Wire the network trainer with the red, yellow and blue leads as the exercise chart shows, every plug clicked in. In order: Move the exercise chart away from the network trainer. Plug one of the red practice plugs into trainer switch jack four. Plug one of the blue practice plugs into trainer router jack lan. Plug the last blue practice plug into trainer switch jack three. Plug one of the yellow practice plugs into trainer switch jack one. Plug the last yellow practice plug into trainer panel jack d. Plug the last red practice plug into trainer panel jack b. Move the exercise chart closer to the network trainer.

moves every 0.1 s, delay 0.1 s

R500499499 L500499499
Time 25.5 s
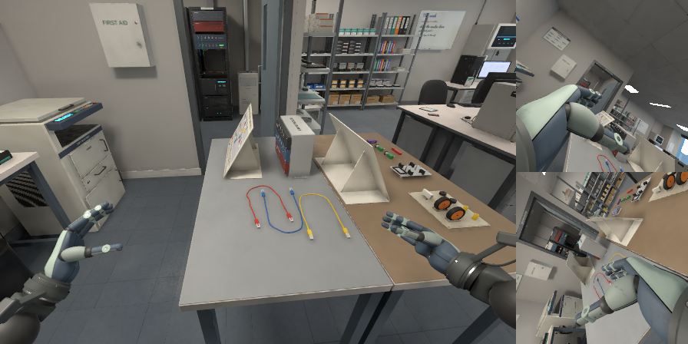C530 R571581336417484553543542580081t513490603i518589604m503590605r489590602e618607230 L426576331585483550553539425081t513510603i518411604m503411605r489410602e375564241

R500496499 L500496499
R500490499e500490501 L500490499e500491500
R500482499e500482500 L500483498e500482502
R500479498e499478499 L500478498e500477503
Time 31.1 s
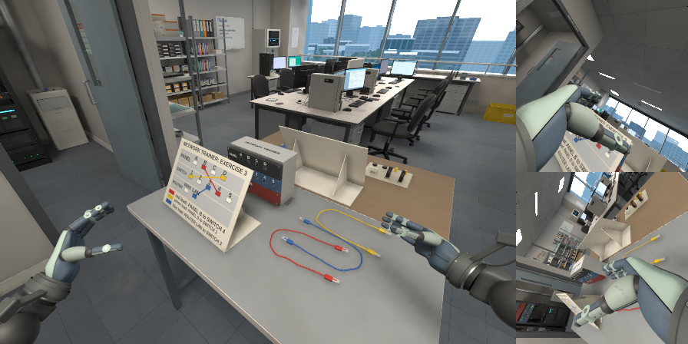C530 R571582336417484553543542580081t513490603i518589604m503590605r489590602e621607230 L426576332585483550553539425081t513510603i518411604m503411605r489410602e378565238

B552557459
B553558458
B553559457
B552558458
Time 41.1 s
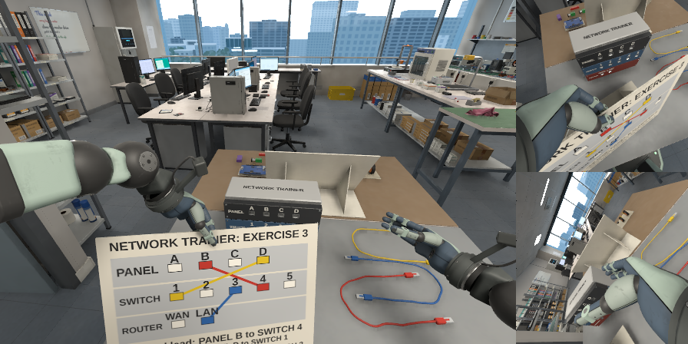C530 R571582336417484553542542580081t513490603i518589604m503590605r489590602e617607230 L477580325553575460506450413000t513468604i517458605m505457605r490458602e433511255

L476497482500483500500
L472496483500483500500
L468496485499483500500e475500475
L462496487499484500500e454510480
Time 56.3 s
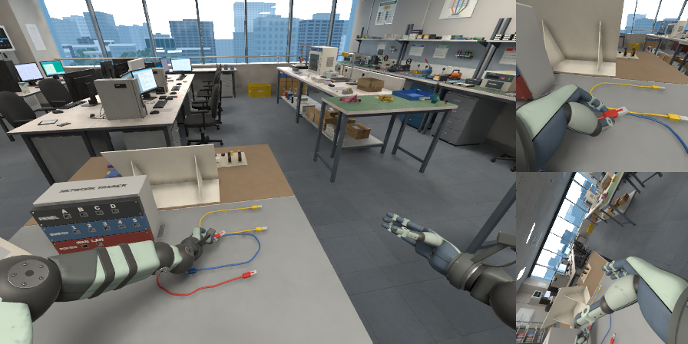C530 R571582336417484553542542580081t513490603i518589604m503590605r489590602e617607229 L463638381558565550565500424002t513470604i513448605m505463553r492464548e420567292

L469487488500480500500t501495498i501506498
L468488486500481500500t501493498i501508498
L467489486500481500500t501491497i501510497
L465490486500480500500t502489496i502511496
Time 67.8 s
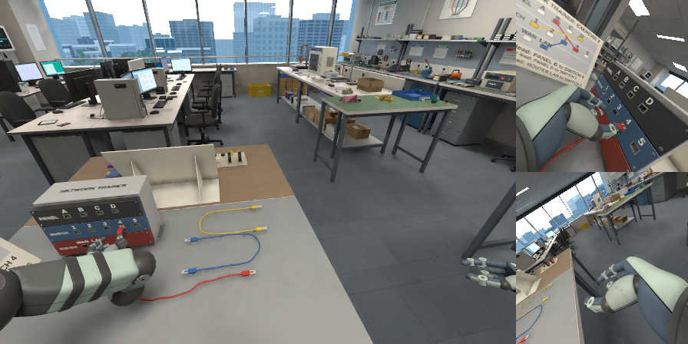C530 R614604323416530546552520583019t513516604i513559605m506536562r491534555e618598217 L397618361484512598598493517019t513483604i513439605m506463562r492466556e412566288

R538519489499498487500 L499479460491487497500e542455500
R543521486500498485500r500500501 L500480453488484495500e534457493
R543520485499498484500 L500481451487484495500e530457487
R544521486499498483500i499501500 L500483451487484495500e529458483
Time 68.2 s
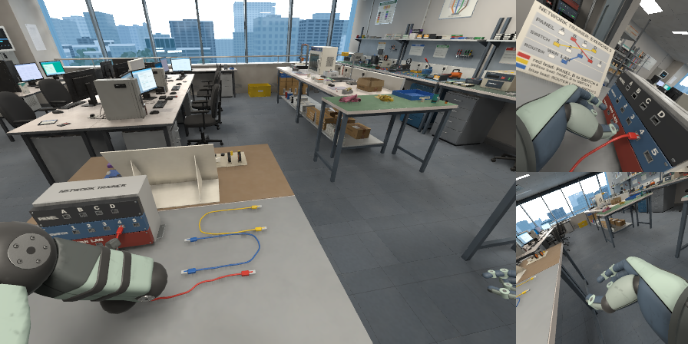C530 R628612319421544543553512584017t513519604i513560605m505536562r491533555e619593217 L396612347472523593595492531019t513483604i513439605m506463562r492466556e429547289

R542521487499498484500 L501484453487484494500e530460480
R535518489499498487500 L502484454487484494500e531462476
R526513491499499490500 L503484453487485494500e532465473
R514507495500499494500 L502484452486485494500e531468470
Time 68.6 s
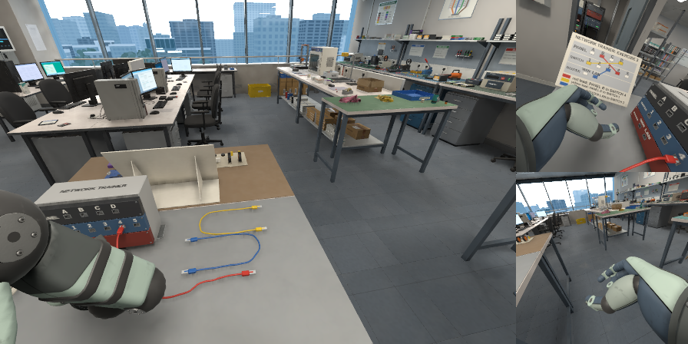C530 R646621314431560540551503586019t513517604i513561605m505536562r491534555e621585222 L396606327455541579585493552019t513483604i513439605m506463562r492466556e441531281

R505501497500500497500 L501484453487485494500e520473471
R499499499 L501487461489487495500
L501492471491490496500
L500496485
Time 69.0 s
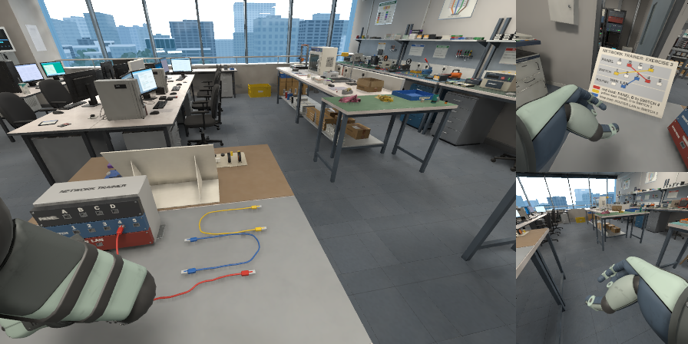C530 R649623313434564539551500586019t513517604i512561605m505536562r491534555e621584223 L396599309444556561573498569019t513483604i513439605m506463562r492466556e448519269

L500499494
L500500499499500499500
L500500499
hold
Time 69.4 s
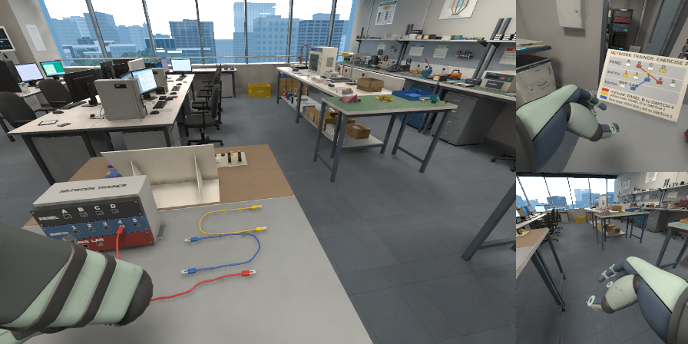C530 R650623313434564539551500586019t513517604i512561605m505536562r491534555e622584223 L397599305443560555570500572019t513483604i513439605m506463562r492466556e449517267

hold
hold
R499498498
R498498498
R498498498
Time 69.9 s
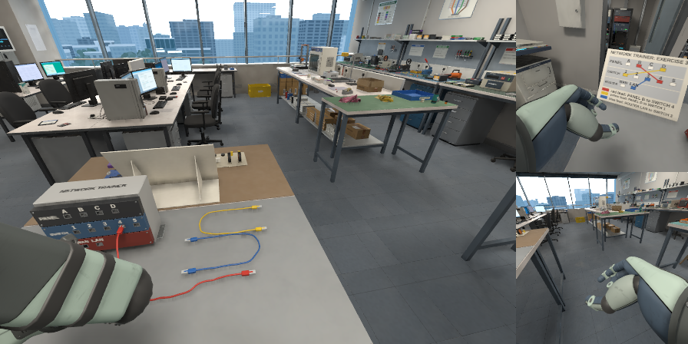C530 R649623313434564539551500586019t513517604i512561605m505536562r491534555e622584223 L397599305443561555570500572019t513483604i513439605m506463562r492466556e448517267

hold
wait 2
B501502503
B502509510
B504520522
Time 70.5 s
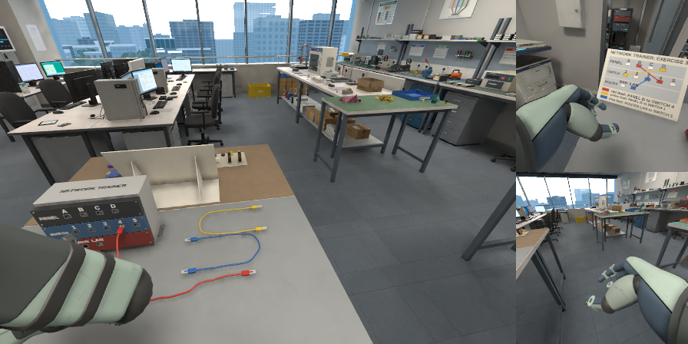C530 R649623312434564539551500586019t513517604i512561605m505536562r491534555e621584223 L397599305443561555570500572019t513483604i513439605m506463562r492466556e448517267

B506531534
B509541546
B510550555
B511558563
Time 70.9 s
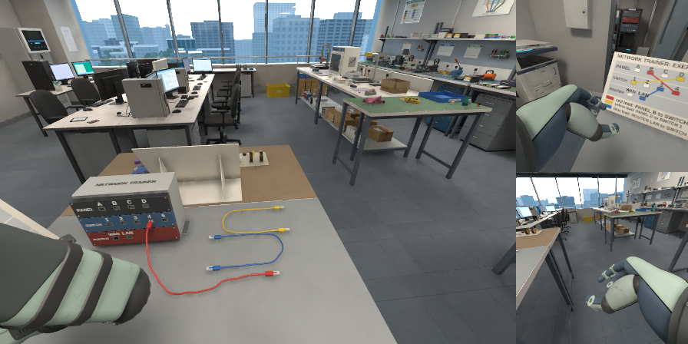C530 R648623313434564539551500586019t513517604i512561605m505536562r491534555e620584222 L396598305443561555570500572019t513483604i513439605m506463562r492466556e446517267

B511564570
B512567575
B512569577
B512570577
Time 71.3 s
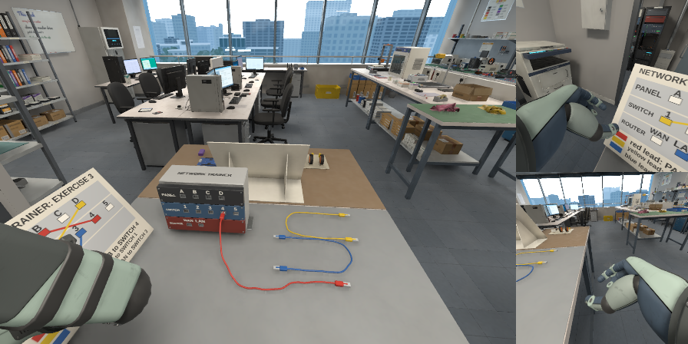C530 R649623312434564539551500586019t513517604i512561605m505536562r491534555e621584222 L396599305443561555570500572019t513483604i513439605m506463562r492466556e447517266

B511569576
B511565572
B510559566
B510553559
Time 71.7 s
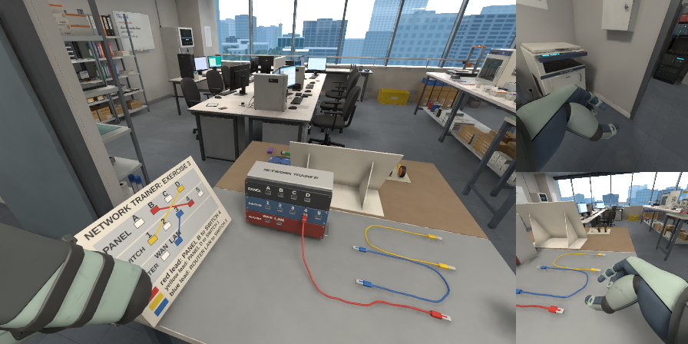C530 R650623312434565539551500586019t513517604i512561605m505536562r491534555e623584222 L397599304443561555570500572019t513483604i513439605m506463562r492466556e449517266

B509544549
B507535539
B505525528
B503514516
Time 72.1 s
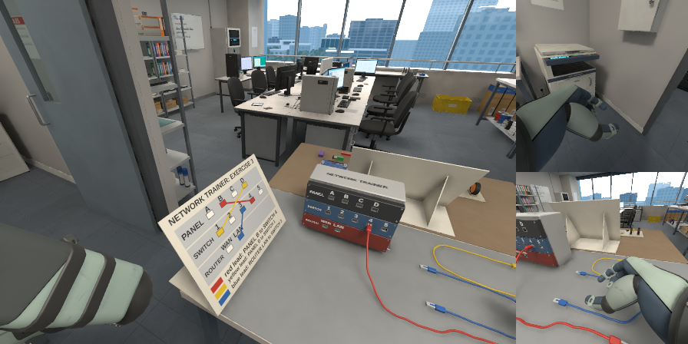C530 R650623312434565539551500586019t513517604i512561605m505536562r491534555e623584222 L398599305443561555570500572019t513483604i513439605m506463562r492466556e450517266

hold
hold
hold
hold
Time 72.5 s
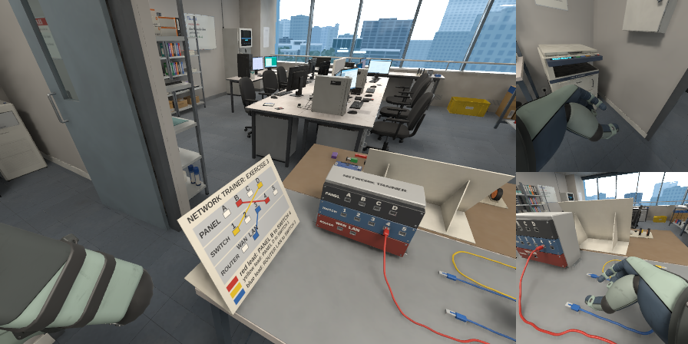C530 R650623312434564539551500586019t513517604i512561605m505536562r491534555e622584223 L398599305443561555570500572019t513483604i513439605m506463562r492466556e449517267

hold
hold
hold
hold
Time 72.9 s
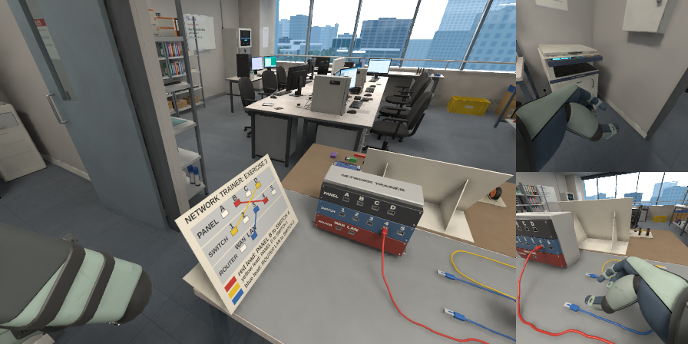C530 R649623312434565539551500586019t513517604i512561605m505536562r491534555e622584223 L397599305443561555570500572019t513483604i513439605m506463562r492466556e449517267

hold
hold
R495506501
R492515504
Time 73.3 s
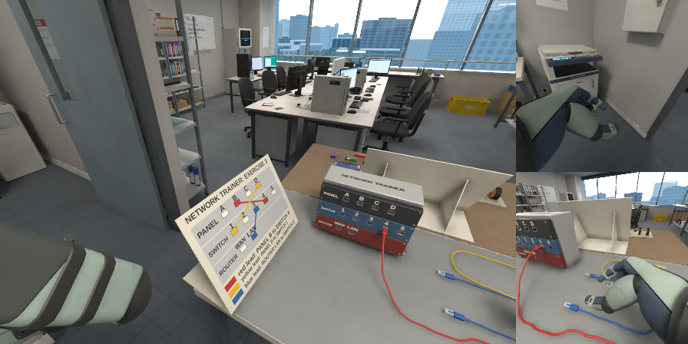C530 R649623312434564539551500586019t513517604i512561605m505536562r491534555e621584223 L397599305443561555570500572019t513483604i513439605m506463562r492466556e448517267

R489522507500499500500
R488526508
R487529508500499500500
R488528508
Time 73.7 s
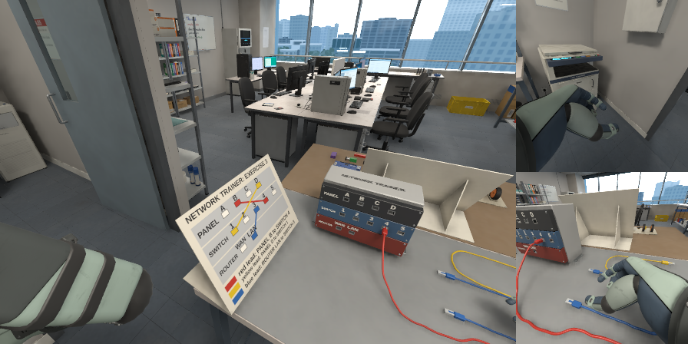C530 R646632315434564538550500587019t513517604i512561605m505536562r491534555e621588224 L397599305443561555570500572019t513483604i513439605m506463562r492466556e449517267

R489523507
R491516505
R494509501
hold
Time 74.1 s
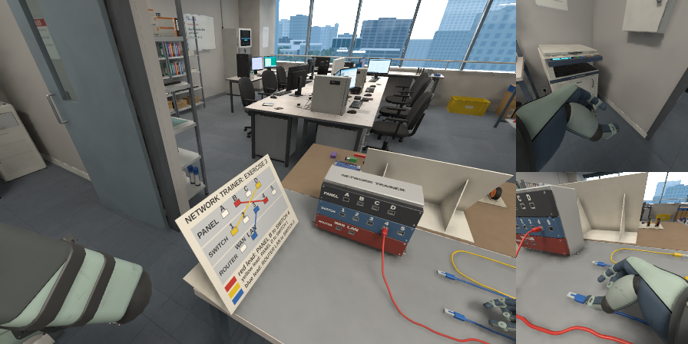C530 R641642319433564538550501587019t513517604i512561605m505536562r491534555e621593225 L397599305443561555570500572019t513483604i513439605m506463562r492466556e448517267

hold
hold
R493503502501498500500
R486508504t500502500i500499500
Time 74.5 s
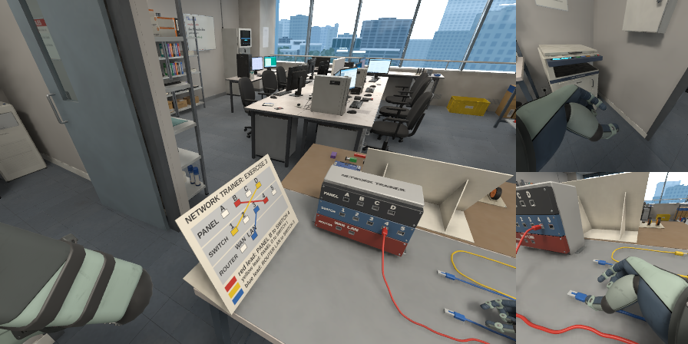C530 R641643319433564538550500587019t513517604i512561605m505536562r491534555e621593225 L397599305443561555570500572019t513483604i513439605m506463562r492466556e448517267

R482512506500498499500t500503500i500498500
R483513505500498499500t501512498i502489498m500500499r500500499
R488513503t500501500i500498500m500500501r501500500
R495511500t501508499i501493499m500500499r500500499
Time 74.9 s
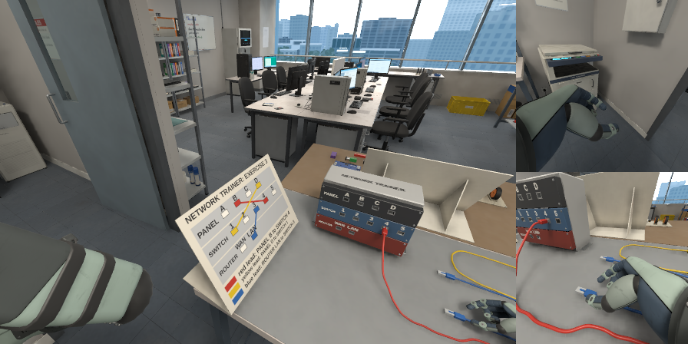C530 R635648321433565536547500588013t513521604i513558605m505536562r491534555e620596225 L397599305443561555570500572019t513483604i513439605m506463562r492466556e448517267

R499508498t499495501i499504501m500500501r500500501
R500505499
hold
Rt500498500
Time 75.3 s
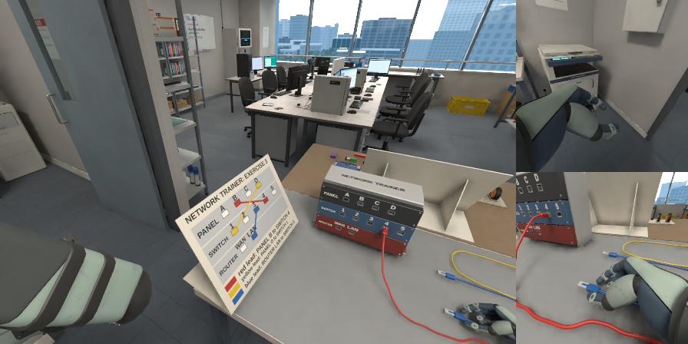C530 R634652321432564536547499589012t513522604i513557605m505536562r492534556e620597226 L397599305443561555570500572019t513483604i513439605m506463562r492466556e448517267

hold
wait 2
R499500498
R499502498
R499502499
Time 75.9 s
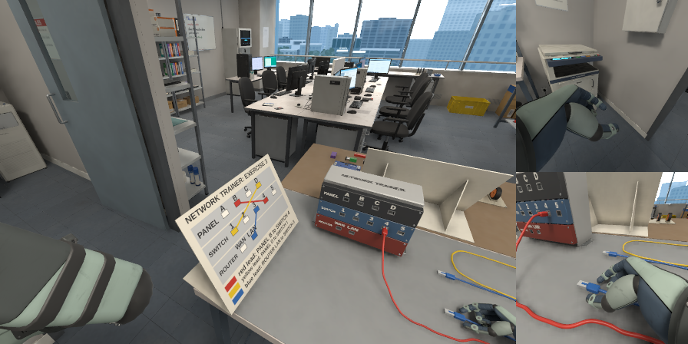C530 R634652321432564536547500589015t513520604i513558605m505536562r492534556e620597226 L397599305443561555570500572019t513483604i513439605m506463562r492466556e449517267

R499502499
R499502499
R500503499
R499498499
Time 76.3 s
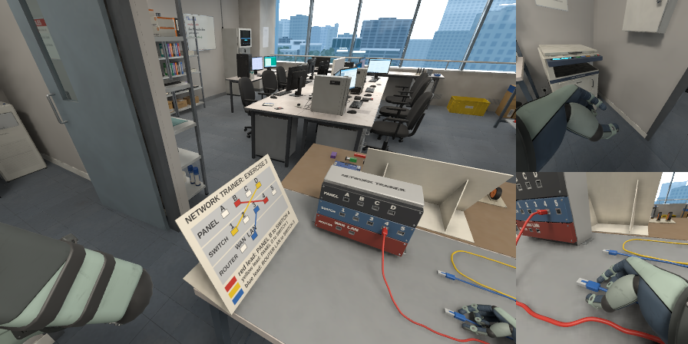C530 R634653321432564536547499589015t513520604i513558605m505536562r492534556e620598227 L397599305443561555570500572019t513483604i513439605m506463562r492466556e449517267

hold
Rt499500500
hold
hold
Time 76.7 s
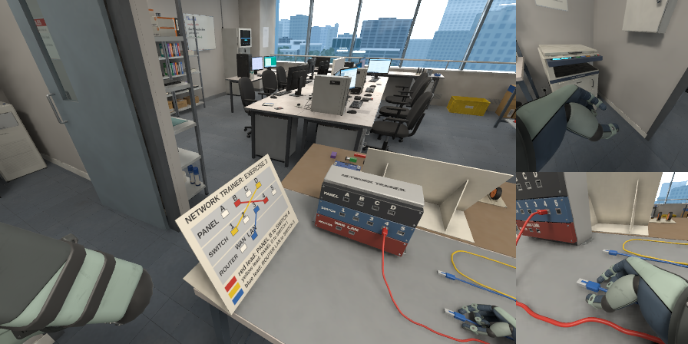C530 R634653321432564536546500589015t513520604i513558605m505536562r492534556e620598227 L397599305443561555570500572019t513483604i513439605m506463562r492466556e449517267

hold
R499499501
R500499502t500504500i500497500
Rt500505500i500496500
R499499500i500496500
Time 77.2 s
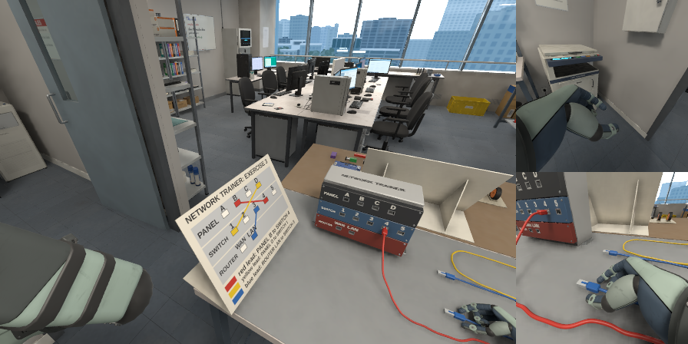C530 R634653322433564536547499589014t513520604i513558605m505536562r492534556e620598227 L397599305443561555570500572019t513483604i513439605m506463562r492466556e449517267

Rt500504499i500496499r500500499
Rt499500500i500499500
Rt500502500i500498500
Rt501508498i501492498m500500498r500500499
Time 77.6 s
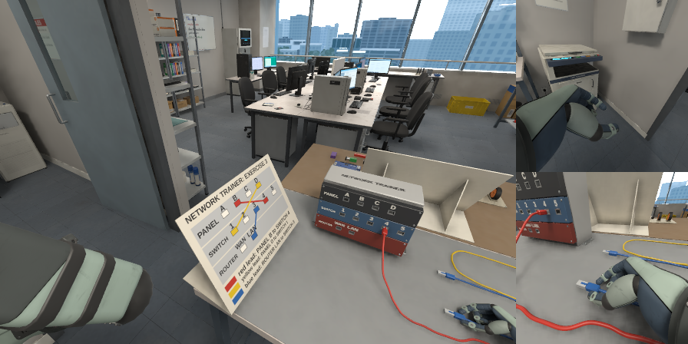C530 R634653322432564536547499589008t513525604i513554605m505536562r492534555e620598227 L397599305443561555570500572019t513483604i513439605m506463562r492466556e449517267

Rt501500500i500499500m500501500r500500501
Rt500505499i500495499m500500499r500500499
Rt501511497i502489497m500500498r500500498
R499498499t501517494i502484494
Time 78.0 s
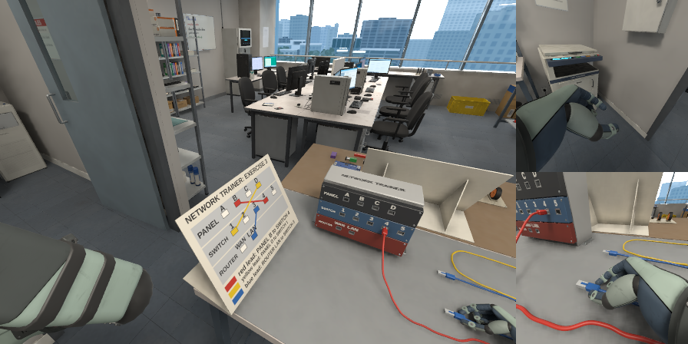C530 R634653322432564536547499589004t513527604i513551605m505536561r492534555e620598227 L397599305443561555570500572019t513483604i513439605m506463562r492466556e448517267

R499493499m500500497r500500498
R499487499t502516494i503484494m500500497r500500498
R496479504500501500500r500500498
R492472512500502500500m500500497r500500498
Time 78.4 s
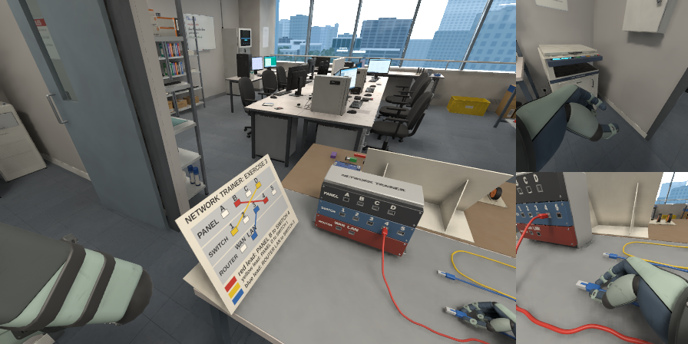C530 R634650322433564536547500588002t513529604i514550605m505537558r492534552e620597227 L397599305443561555570500572019t513483604i513439605m506463562r492466556e448517267

R485465522500503500500r500500498
R480461530500505500500
R477461533500506501500m500500498r500501498
R475462534500506501500
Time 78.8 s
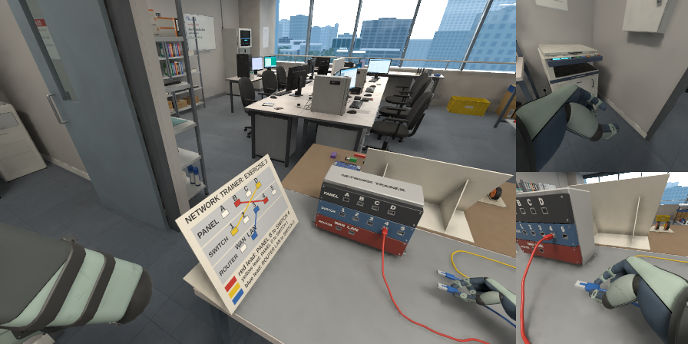C530 R628636333435564540552500586002t513529604i515550605m505537555r492534550e621594228 L397599305443561555570500572019t513483604i513439605m506463562r492466556e448517267

R470467533500506500500
R465471533500507500500m500501499r500501498
R460477530500510500500
R455481529501512500500
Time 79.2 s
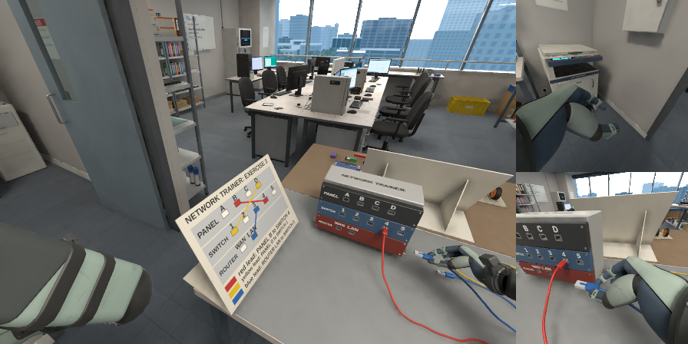C530 R615623348438564546560501580002t513529604i515550605m505537554r492536548e622591235 L397599305443561555570500572019t513483604i513439605m506463562r492466556e449517267

R452486527501512500500
R450490526500512500500
R448496525500513500500
R450502522500515500500
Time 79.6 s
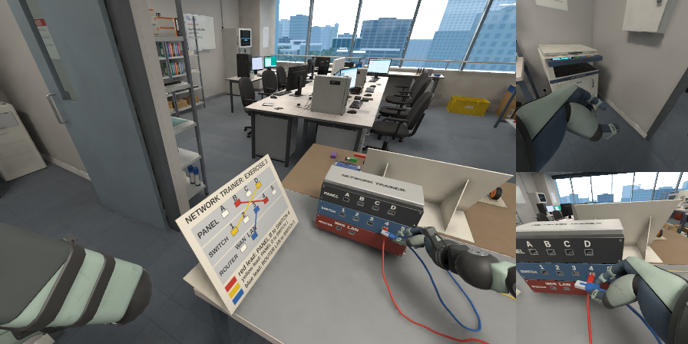C530 R596618360447564556573500568002t513529604i515550605m505538553r492536547e623585246 L397599305443561555570500572019t513483604i513439605m506463562r492466556e449517267

R462505514499517500500t504516494m500500499
R474506507498519500500
R483506503498520500500
R485506501498520500500
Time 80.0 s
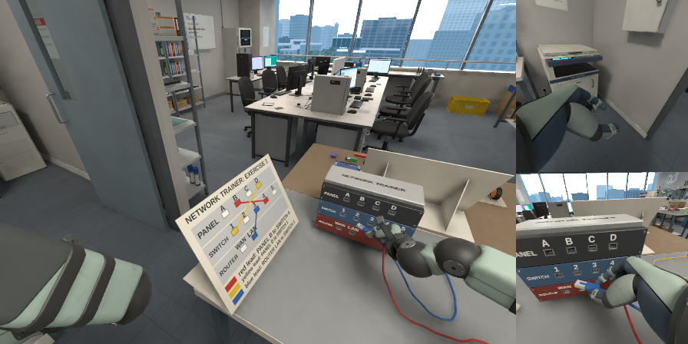C530 R583621366463565566587501548002t514529604i515550605m505538552r492536547e619573266 L397599305443561555570500572019t513483604i513439605m506463562r492466556e449517266

R486507501499520500500
R487508501498520500500
R488510500498520500500e445482551
R489511499498521500500e440482545
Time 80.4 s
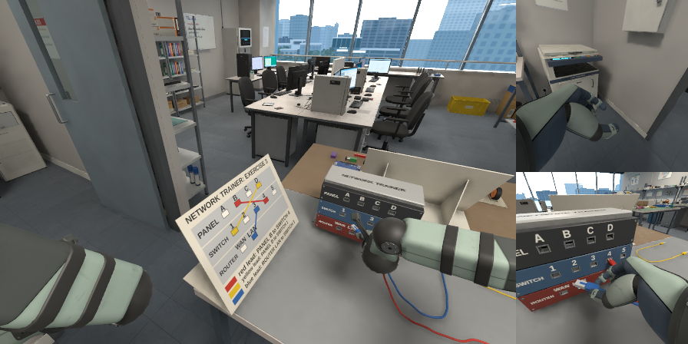C530 R578625367481567572597502523002t514529604i515550605m505537552r492536547e605562288 L397599305443561555570500572019t513483604i513439605m506463562r492466556e449517266

R491511498498521500500e438482537
R492511498497521500500e436484530
R492511498498521500500e438491524
R492512498498521500500e442499519
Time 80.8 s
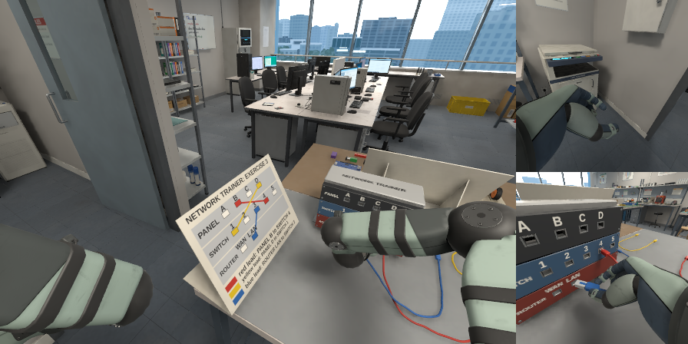C530 R575630367503569572600501495002t514529604i515550605m505537552r492536547e581555304 L398599304443561555570500572019t513483604i513439605m506463562r492466556e449517266

R492512498498521500500e448505514
R493511499498520500500e451510511
R494510500498520500500e455514508
R495509502498518501500e458516506
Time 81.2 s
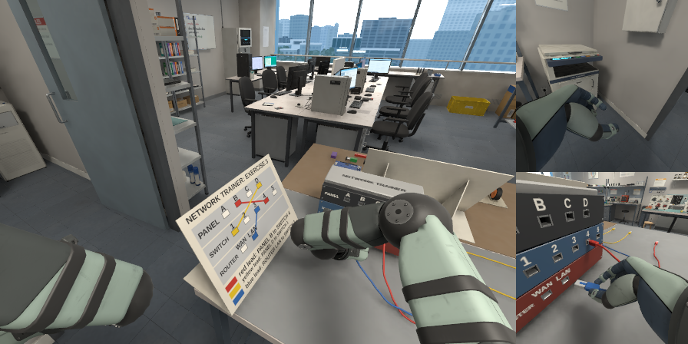C530 R574635367523570567594500467002t514529604i515550605m505537552r492536547e559556310 L398599304443561555570500572019t513483604i513439605m506463562r492466556e449517266

R498509507498513501500e466517504
R503510512499507500500e476519503
R506507514e484516502
R507503513500501500500e488512501
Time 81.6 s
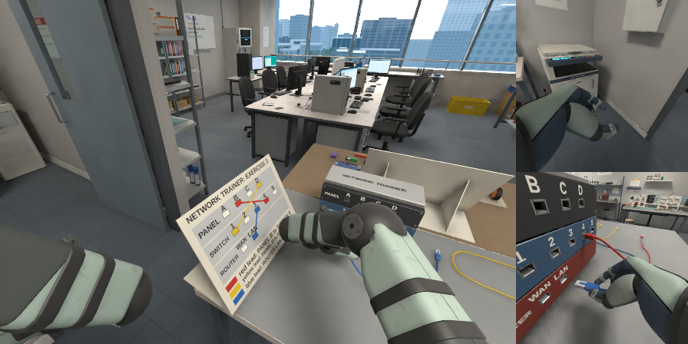C530 R574639371534572561587500451002t514529604i515550605m505537552r492536547e546562312 L398599304443561555570500572019t513483604i513439605m506463562r492466556e450517266

R505500507e493508501
Re497505501
hold
hold
hold
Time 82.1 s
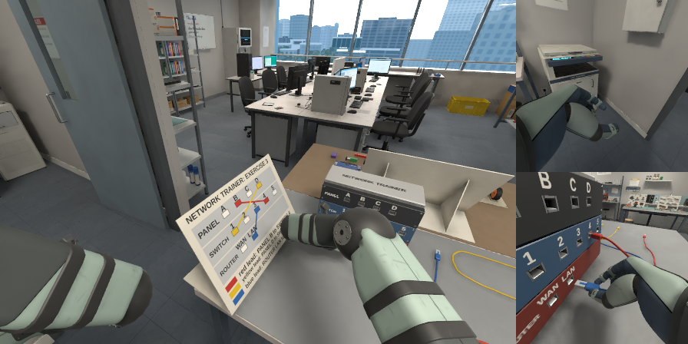C530 R575640374534572561587500451002t514529604i515550605m505537552r492536547e543565312 L398599304443561555570500572019t513483604i513439605m506463562r492466556e449517266

hold
R501499499
hold
R501499498
hold
Rt504515495i501484493
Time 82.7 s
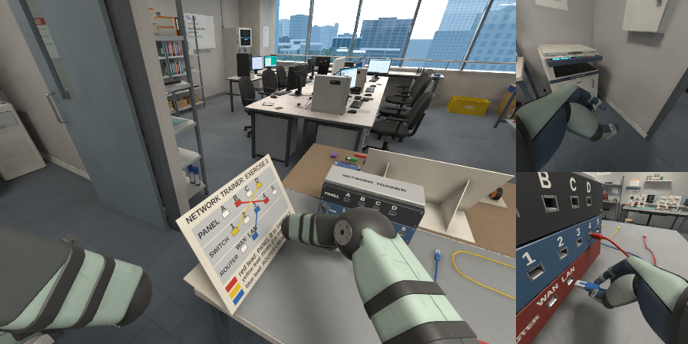C530 R576640374534572561587500451002t514529604i515550605m505537552r492536547e543564312 L398599304443561555570500572019t513483604i513439605m506463562r492466556e449517266

R500499499
R502501500500502499500
R503504503500505498500
R504505505501506498500e484526501
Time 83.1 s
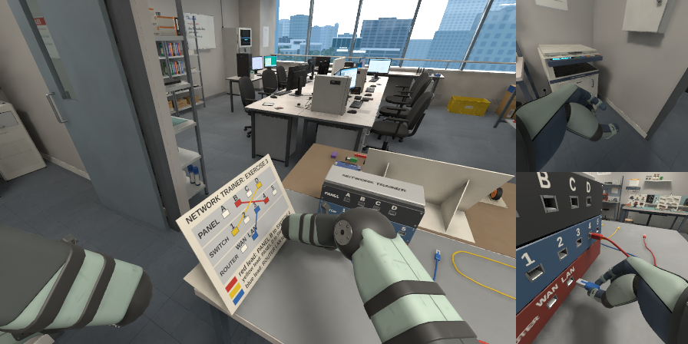C530 R576640374535572560587500450002t516529604i513550605m505537552r492536547e543565312 L398599304443561555570500572019t513483604i513439605m506463562r492466556e449517266

R504505506501506498500t500516494i503485494e483526499
R504502505501504498500e487523499
R503500505e490517499
R503499504
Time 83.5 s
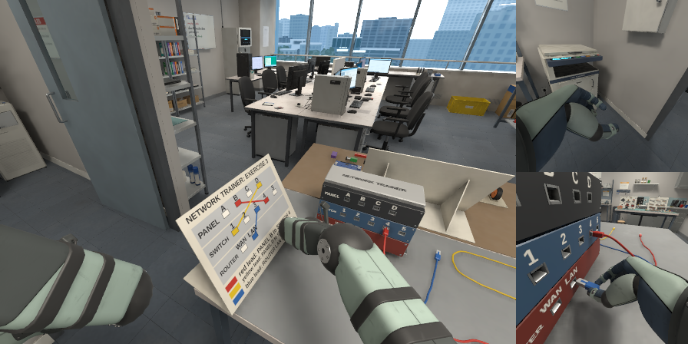C530 R578642377542570558582497444002t516529604i514550605m505537552r492536547e537575312 L398599304443561555570500572019t513483604i513439605m506463562r492466556e450517266

R503499504
R504499505
R505499505
R505499505
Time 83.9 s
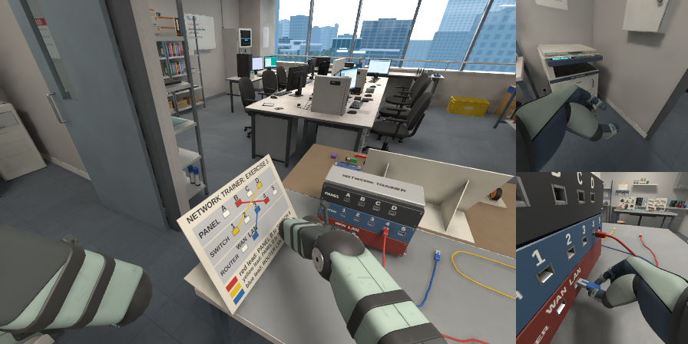C530 R579642379542570558582497443002t514529604i514550605m505537552r492536547e536578313 L398599305443561555570500572019t513483604i513439605m506463562r492466556e450517267

Re497502499
hold
hold
hold
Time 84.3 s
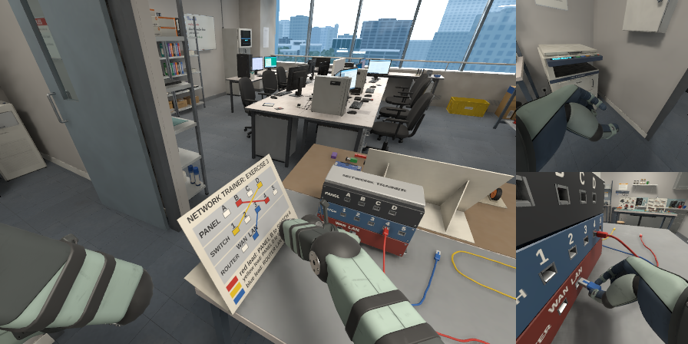C530 R579642379543570557582497443002t514529604i514550605m505537552r492536547e535578313 L398599305443561555570500572019t513483604i513439605m506463562r492466556e450517267

R504499499
R501500495
R499500492
R498500490
